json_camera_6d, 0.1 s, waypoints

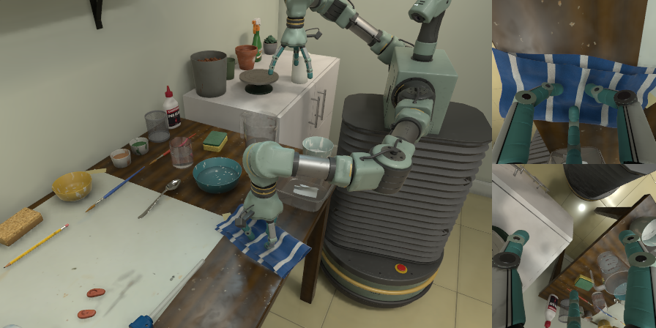R 169 -345 1269, 1 82 57, -29 54 -79, 142, tips 0 -82 147, 71 41 147, -71 41 147. L 43 187 898, 1 83 56, -99 -6 11, 39, tips 0 28 147, 24 -14 147, -24 -14 147. Camera 679, -1 -82 -57
{"right": {"position": [0.169, -0.345, 1.269], "rotation": [0.956, 0.155, -0.247, -0.291, 0.545, -0.786], "gripper": 0.142, "thumb": [0.000, -0.082, 0.147], "index": [0.071, 0.041, 0.147], "middle": [-0.071, 0.041, 0.147]}, "left": {"position": [0.043, 0.187, 0.898], "rotation": [-0.130, 0.555, -0.821, -0.991, -0.063, 0.114], "gripper": 0.039, "thumb": [0.000, 0.028, 0.147], "index": [0.024, -0.014, 0.147], "middle": [-0.024, -0.014, 0.147]}}

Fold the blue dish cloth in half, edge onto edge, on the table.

{"right": {"position": [0.170, -0.345, 1.269], "rotation": [0.957, 0.156, -0.246, -0.291, 0.544, -0.787], "gripper": 0.142, "thumb": [0.000, -0.082, 0.147], "index": [0.071, 0.041, 0.147], "middle": [-0.071, 0.041, 0.147]}, "left": {"position": [0.047, 0.190, 0.898], "rotation": [0.022, 0.561, -0.827, -1.000, 0.023, -0.011], "gripper": 0.043, "thumb": [0.000, 0.028, 0.147], "index": [0.025, -0.016, 0.148], "middle": [-0.027, -0.016, 0.148]}}
